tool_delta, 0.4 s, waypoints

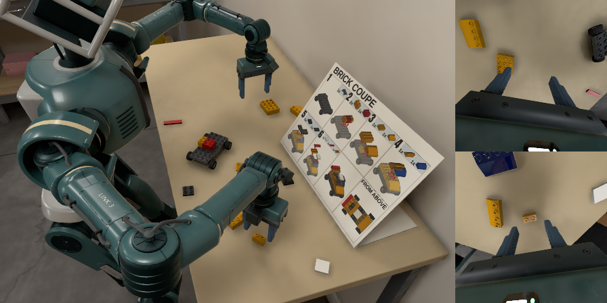R 69 741 510, 0 100 -1, 84 -1 -54, 54. L 83 686 1018, 0 100 1, -94 1 -34, 78. Base. Camera 1661, -1 69 73, 100 1 0

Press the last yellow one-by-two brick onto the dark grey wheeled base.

R500500511500500500500 L500500500 B500500500
